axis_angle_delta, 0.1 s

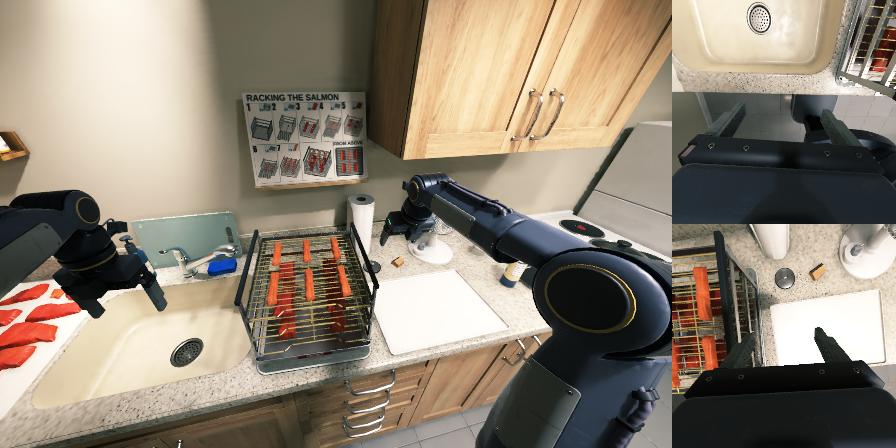R 571 -271 489, 41 1 -91, 1 -100 0, 86. L 418 370 493, 0 0 -100, 0 -100 0, 110. Base. Head -8 32. Camera 61 -12 887, 84 -12 -53, -14 -99 0

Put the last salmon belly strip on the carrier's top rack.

right position: -3.0 -5.2 -1.8; rotation: -0.13 0.96 -0.25 2.0; gripper: 10.8
left position: 0.0 0.0 0.0; rotation: 0.98 -0.21 0.05 0.1
base: 0.0 0.0 0.0
